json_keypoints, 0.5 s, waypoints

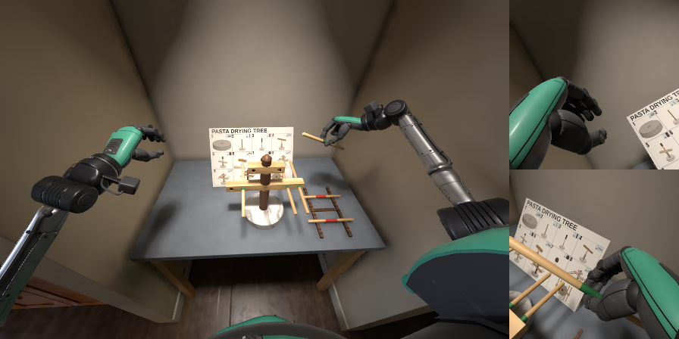R 563 -428 320, 8 47 -88, 98 9 15, 7, tips 15 35 124, 24 57 125, 6 58 125, -10 42 56, -22 42 50. L 547 134 402, 68 -39 -63, -60 19 -77, 20, tips 15 -30 125, 21 -64 125, 4 -64 125, -12 -65 122, -28 -67 109. Base. Head -15 40. Camera 93 -22 672, 72 -19 -67, -25 -97 1
{"right": {"points": [552.8, -484.8, 425.0, 549.6, -429.4, 317.7, 576.3, -426.9, 321.7], "thumb": [15.2, 35.3, 124.1], "index": [23.9, 57.2, 125.2], "middle": [6.2, 57.7, 125.2], "ring": [-9.8, 42.5, 55.9], "little": [-22.0, 42.0, 50.5]}, "left": {"points": [466.2, 180.5, 477.0, 535.4, 137.9, 386.5, 559.3, 130.2, 417.0], "thumb": [14.6, -29.6, 124.6], "index": [21.0, -64.1, 125.4], "middle": [4.1, -64.1, 125.3], "ring": [-12.4, -64.8, 121.7], "little": [-27.6, -67.1, 109.4]}, "base": [0.0, 0.0, 0.000], "head": [-0.256, 0.706]}

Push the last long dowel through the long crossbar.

{"right": {"points": [528.8, -371.9, 551.5, 529.7, -318.3, 443.7, 547.4, -310.8, 449.4], "thumb": [16.1, 44.8, 121.3], "index": [22.9, 51.8, 123.4], "middle": [5.9, 53.0, 123.3], "ring": [-9.9, 42.7, 55.9], "little": [-21.3, 41.2, 50.9]}, "left": {"points": [466.3, 180.7, 476.9, 535.4, 138.1, 386.3, 559.5, 130.4, 417.1], "thumb": [14.7, -28.8, 124.9], "index": [20.9, -64.7, 125.8], "middle": [4.1, -64.2, 125.4], "little": [-27.5, -67.6, 109.4]}}
